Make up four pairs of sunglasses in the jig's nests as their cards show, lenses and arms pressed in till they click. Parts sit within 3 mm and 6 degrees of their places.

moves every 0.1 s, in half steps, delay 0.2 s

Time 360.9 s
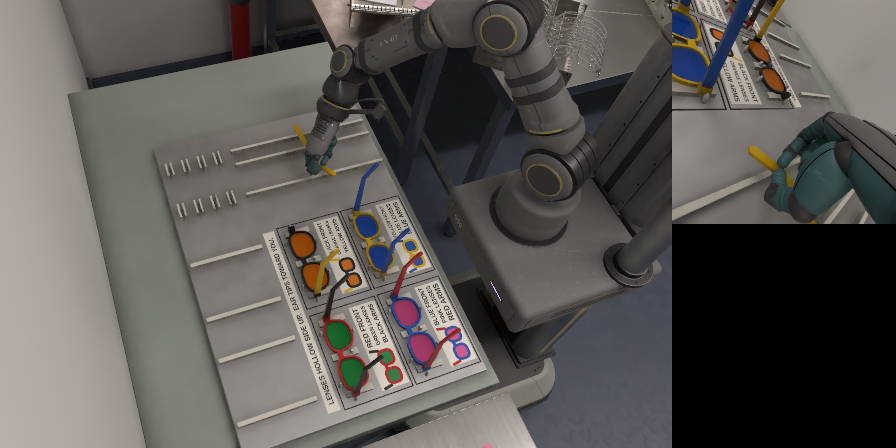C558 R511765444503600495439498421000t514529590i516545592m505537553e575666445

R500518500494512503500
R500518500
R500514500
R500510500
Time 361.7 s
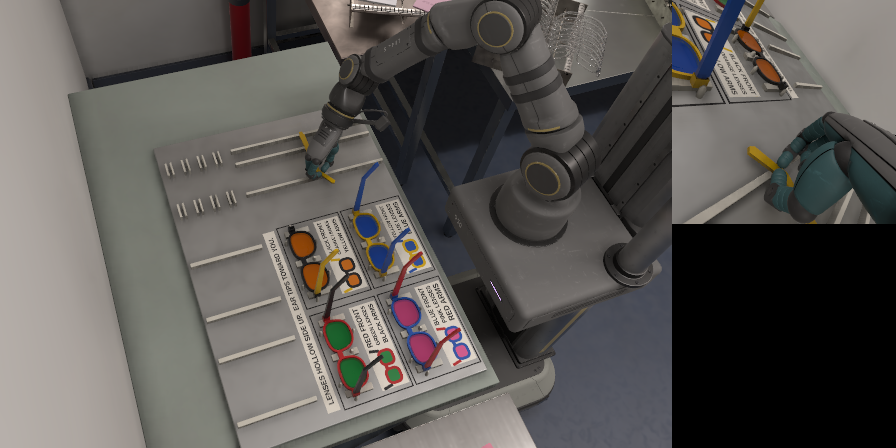C558 R511770444500600490432493427000t514529590i516545592m505537553e575668448

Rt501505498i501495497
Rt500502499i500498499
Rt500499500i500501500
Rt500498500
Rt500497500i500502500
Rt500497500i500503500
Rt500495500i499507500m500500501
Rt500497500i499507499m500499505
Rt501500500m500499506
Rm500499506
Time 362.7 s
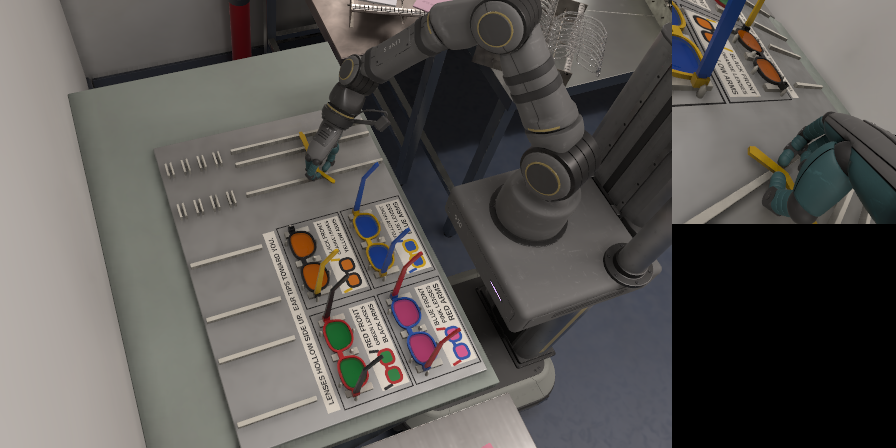C558 R511770444500600490432493427005t514525590i515549592m505537553e575668448

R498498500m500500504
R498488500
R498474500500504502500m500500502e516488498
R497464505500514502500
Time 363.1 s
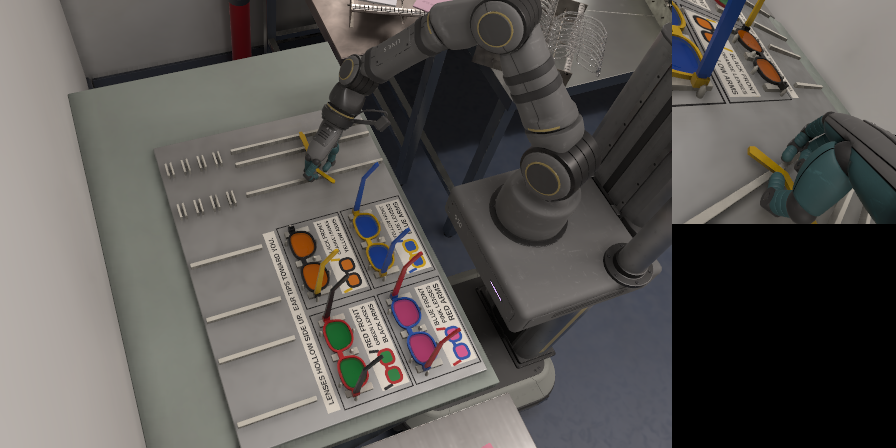C558 R511770444500600490432493427007t515525590i515554591m505536560e575668448

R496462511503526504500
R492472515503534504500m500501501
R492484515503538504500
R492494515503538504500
